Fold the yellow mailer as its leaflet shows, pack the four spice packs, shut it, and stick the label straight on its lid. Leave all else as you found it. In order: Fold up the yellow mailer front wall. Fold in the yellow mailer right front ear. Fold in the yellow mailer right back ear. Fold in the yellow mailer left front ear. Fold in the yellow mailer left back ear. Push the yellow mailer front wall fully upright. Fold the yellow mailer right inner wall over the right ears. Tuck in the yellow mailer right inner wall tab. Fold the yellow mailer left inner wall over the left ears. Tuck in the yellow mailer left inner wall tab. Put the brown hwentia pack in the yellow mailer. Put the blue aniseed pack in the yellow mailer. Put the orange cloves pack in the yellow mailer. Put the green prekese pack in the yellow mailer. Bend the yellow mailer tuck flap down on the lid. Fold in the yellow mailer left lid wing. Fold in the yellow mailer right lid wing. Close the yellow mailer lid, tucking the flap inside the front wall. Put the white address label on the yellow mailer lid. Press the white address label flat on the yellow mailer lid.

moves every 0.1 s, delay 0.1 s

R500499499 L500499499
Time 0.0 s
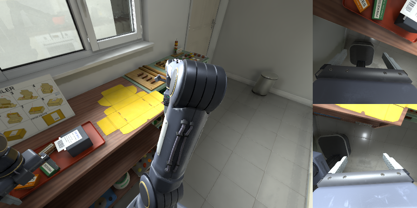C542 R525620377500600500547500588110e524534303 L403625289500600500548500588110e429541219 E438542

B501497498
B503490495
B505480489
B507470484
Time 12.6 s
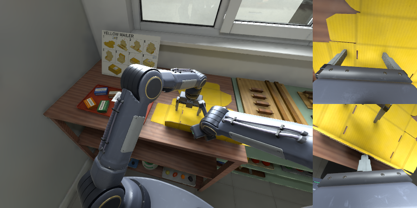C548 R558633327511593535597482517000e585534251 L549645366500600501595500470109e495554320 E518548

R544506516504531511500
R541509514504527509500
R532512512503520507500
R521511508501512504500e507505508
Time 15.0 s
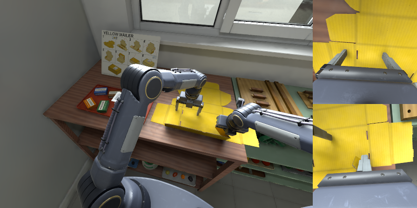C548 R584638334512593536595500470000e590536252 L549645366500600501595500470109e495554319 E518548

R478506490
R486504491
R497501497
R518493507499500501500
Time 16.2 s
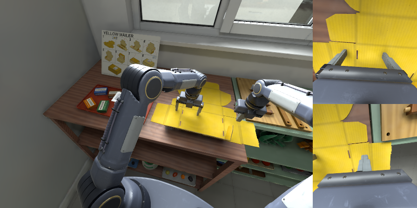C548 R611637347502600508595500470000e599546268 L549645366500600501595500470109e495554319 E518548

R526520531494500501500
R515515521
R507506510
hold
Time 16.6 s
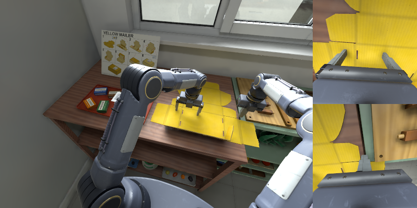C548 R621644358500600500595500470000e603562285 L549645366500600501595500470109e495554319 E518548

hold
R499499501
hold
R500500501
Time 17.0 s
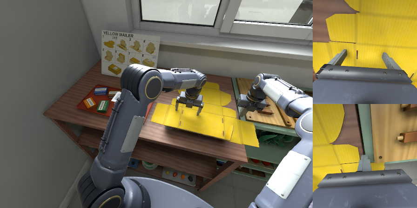C548 R622644358500600500595500470000e603562286 L549645366500600501595500470109e495554319 E518548

R500504504500499500500
R499507507500498500500
R495506506
R491501504
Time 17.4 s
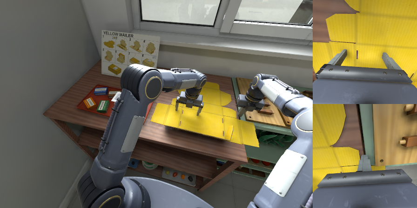C548 R621646361500600500596500471000e603564288 L549645366500600501595500470109e495554319 E518548

R493496502
R496491501
R495487501
R494485501
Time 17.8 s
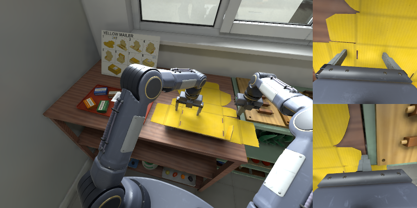C548 R620644361501600500596499471000e602564288 L549645366500600501595500470109e495554319 E518548

R492482502
R489480503e498496498
R484478504
R481479505
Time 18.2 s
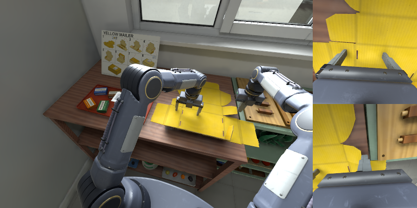C548 R617636362501600500596499471000e600562287 L549645366500600501595500470109e495554319 E518548

R475482507
R470485508
R466493509
R466502509
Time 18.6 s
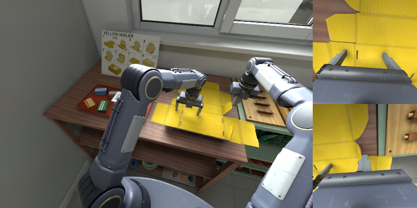C548 R607628365501600500596499471000e596559288 L549645366500600501595500470109e495554320 E518548

R469512509
R473521507
R479524506
R484522504
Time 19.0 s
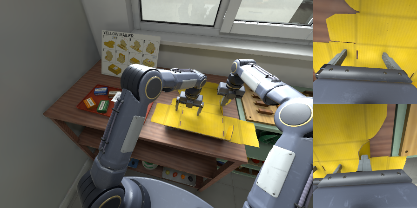C548 R595634368500600500596500471000e591560291 L549645366500600501595500470109e495554319 E518548

R485523504
R485521504
R489515503
R495505499
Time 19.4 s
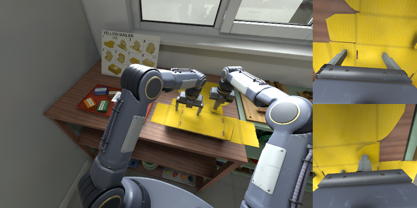C548 R588643370500600500596500471000e589563295 L549645366500600501595500470109e495554319 E518548

R501491487
R503482473
R504483463
R501493462
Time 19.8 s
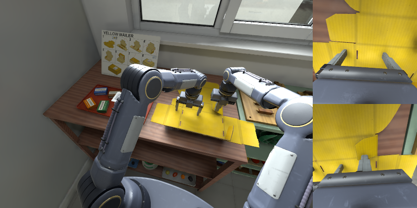C548 R589638361500600501596500471000e591554286 L549645366500600501595500470109e495554319 E518548

R499499475
hold
hold
hold
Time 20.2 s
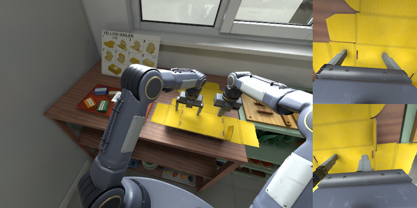C548 R589638355500600500596500471000e592551281 L549645366500600501595500470109e495554319 E518548

hold
hold
hold
hold
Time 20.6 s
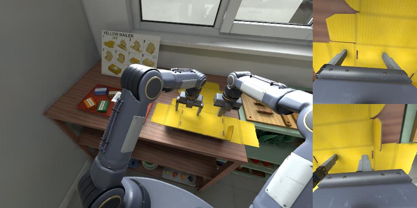C548 R589638355500600500596500471000e592551282 L549645366500600501595500470109e495554319 E518548

R502500499500500500540 L498493498500501502460
R505500498500500500540 L498471499500500502460
R506499497500500500540 L498450498501500501460
R505499497500500500540 L495447493502500500460
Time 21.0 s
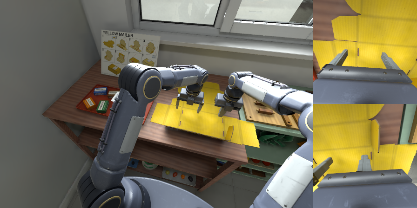C548 R590638354500600500596500471000e592551280 L548634365499600501596501471090e493551316 E518548

R505500498500500500540 L487457483505499498460
R505501498500500500540 L477473471507499498460
R505501497500500500540 L470486463509500497460
R505502498500500500540 L469496461510500497460
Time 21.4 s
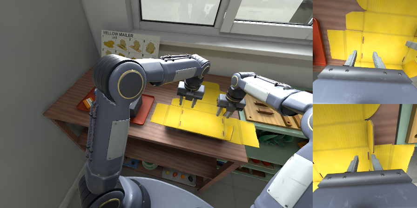C548 R593638353500600500596500471046e593551280 L542622357501600509596501472041e484542307 E518548

R505503498500500500540 L468500460510500497466
R505504498500500500540 L468501459510500497500
R503505498500500500528 L467501458510500497500
R502505499 L468503460510500497500
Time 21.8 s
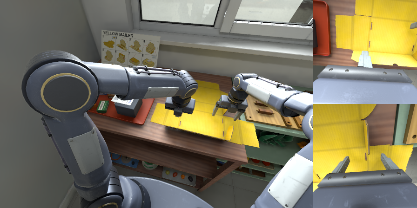C548 R595640353500600499596500471104e594551280 L528621340507597524596500472000e466532291 E518548

R501506499 L472515468509500497500
R500506499 L478529478507500498500
R500507500 L489541495
R500507500 L499544508501500500500
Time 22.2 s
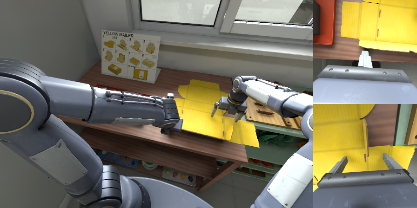C548 R596642353500600499596500471110e595552281 L518630329511593536596500471000e452530282 E518548

R500507500 L502534511
R500507499 L501519509
R499507499 L500510509
R500507499 L501507511
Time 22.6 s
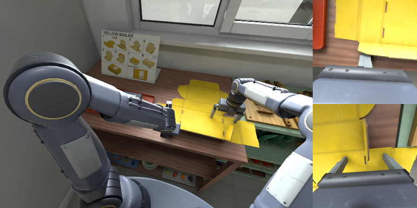C548 R596645353500600500596500471110e595553282 L519643334511593536596500471000e465531288 E518548

R500508499500500500500 L503500520
L507492529
L513489530
L519488526
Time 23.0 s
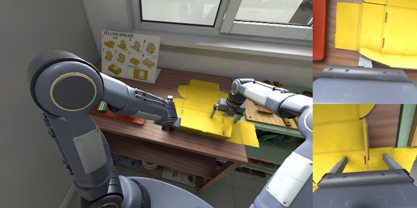C548 R596645353500600500596500471110e595553282 L521642343511593536596500472000e468532292 E518548

L526489519
L530491512
L533494503
L533497495
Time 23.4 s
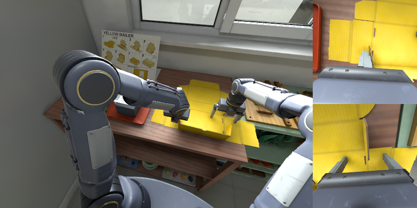C548 R596645353500600500596500471110e595553282 L532638351511593536596500472000e473534297 E518548

L532501487
L528503481
L520505478
L512506478
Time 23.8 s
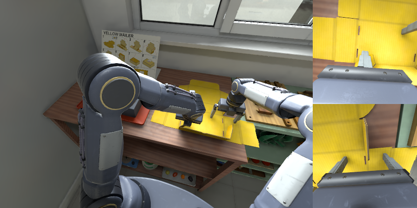C548 R596645353500600500596500471110e595553282 L545638345511593536596500472000e483536296 E518548

L506505485
L501501495
L489493516499500500500
L476486534497500501500
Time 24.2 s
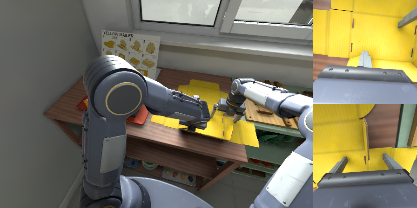C548 R595645353500600500596500471110e595553282 L546639342511593536596500472000e484536295 E518548

L467485542492500502500
L466490541488500503500
L469497544486500504500
L476503545486500504500
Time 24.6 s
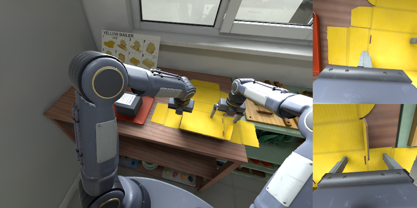C548 R596645353500600500596500471110e595553282 L533635361506598521596500472000e475539307 E518548

L480506548486500504500
L484509548487501504500
L490516545491501503500
L496520538495500502500
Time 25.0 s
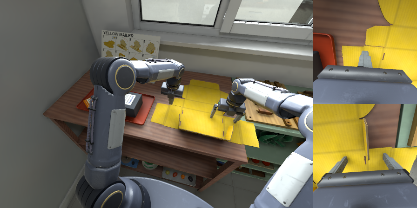C548 R596645353500600500596500471110e595553282 L526638379501600503596500471000e477549320 E518548

L499515525
L500507512500500500500
hold
hold
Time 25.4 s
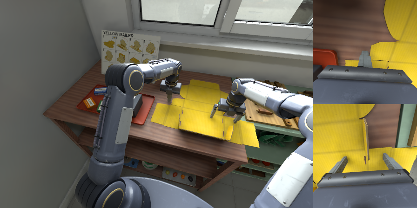C548 R596645353500600500596500471110e595553282 L525644388500600500596500471000e481559329 E518548

L500499500
hold
L500500500
L501504499
L502508499
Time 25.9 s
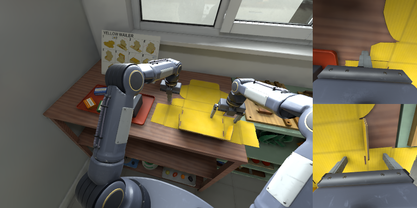C548 R596645353500600500596500471110e595553282 L526645388500600500596500471000e481559329 E518548

L505506498
L508501497
L508497497
L504492498
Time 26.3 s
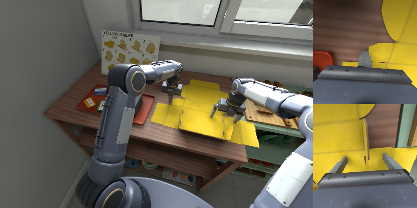C548 R596645353500600500596500471110e595553282 L528646388500600500596500471000e483560329 E518548

L505487498
L506484498
L508482497
L511479496
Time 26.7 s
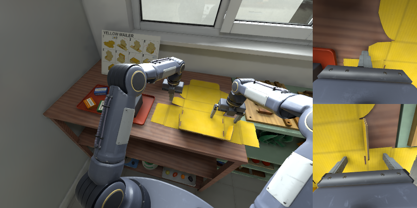C548 R596645353500600500596500471110e595553282 L529640388499600500596501471000e483558328 E518548

L515478495
L520478494
L526481492
L531485491
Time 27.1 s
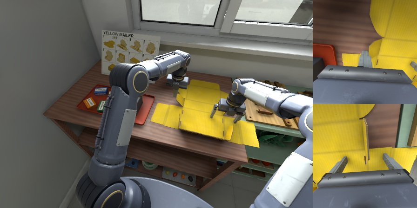C548 R596645353500600500596500471110e595553282 L534632386499600500596501471000e485557327 E518548

L534494490
L534502490
L531509490
L526515491
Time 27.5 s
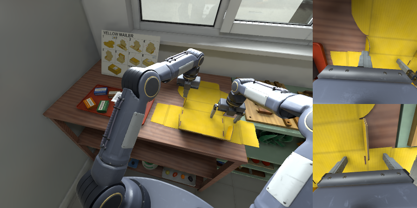C548 R595645353500600500596500471110e595553282 L549631381500600500596500471000e496561325 E518548

L519520494
L515522495
L514523496
L515522495
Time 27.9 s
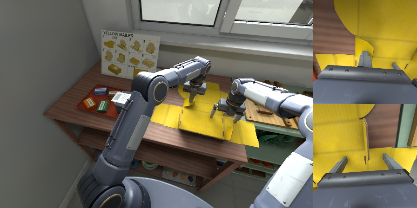C548 R596645353500600500596500471110e595553282 L557640379500600500596500471000e501566326 E518548

L510514497
L504507498
hold
hold
R499487499 L491480502500501500540
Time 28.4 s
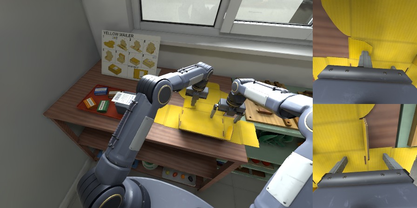C548 R596645353500600500596500471110e595553282 L559643378500600500596500471000e503568327 E518548

R499466498 L482458505500503500540
R498448498e498487485 L475448507500511499540
R496448496501498500500 L476456506500521500540
R490460489500491500500 L482469506500528500540
